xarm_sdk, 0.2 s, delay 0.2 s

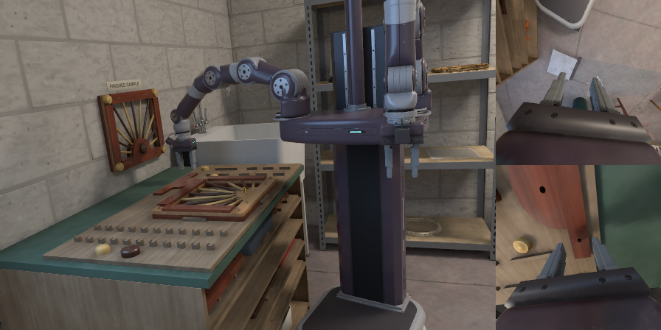R 46 -729 62, 0 1 -100, 23 -97 -1, 51. L 290 228 158, 1 0 -100, -30 96 0, 47. Base. Camera 1281 475 435, -79 -57 -22, -56 82 -10
right.set_servo_cartesian([45.6, -729.4, 61.9, -179.5, -0.1, 13.2])
right.set_gripper_position(460)
left.set_servo_cartesian([289.6, 228.5, 158.5, -180.0, 0.4, -162.8])
left.set_gripper_position(423)
base.move(0.0, 0.0, 0.0)

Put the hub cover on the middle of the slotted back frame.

right.set_servo_cartesian([52.1, -729.5, 38.1, -180.1, -0.1, 13.2])
left.set_servo_cartesian([289.4, 228.3, 158.6, -179.9, 0.3, -162.8])
base.move(-0.1, 0.0, 0.0)
